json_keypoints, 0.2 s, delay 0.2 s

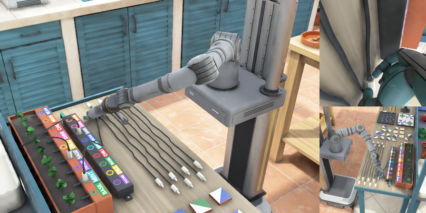R 549 -192 4, -17 -69 -70, 97 -24 0, 11, tips 13 22 90, 14 56 91, 5 36 62. Base. Camera 955 982 841, -44 -72 -54, -85 52 0
{"arm": {"points": [569.5, -109.0, 88.1, 533.9, -188.0, 3.8, 564.2, -195.5, 3.7], "thumb": [13.1, 22.2, 90.0], "index": [14.4, 55.8, 91.5], "middle": [5.1, 36.2, 62.0]}, "base": [0.0, 0.0, 0.000]}

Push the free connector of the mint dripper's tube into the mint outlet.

{"arm": {"points": [569.4, -109.5, 83.8, 534.7, -188.8, -0.6, 562.9, -195.7, -0.7], "thumb": [14.7, 20.9, 90.0], "index": [15.6, 49.2, 91.5], "middle": [5.1, 36.2, 62.1]}}
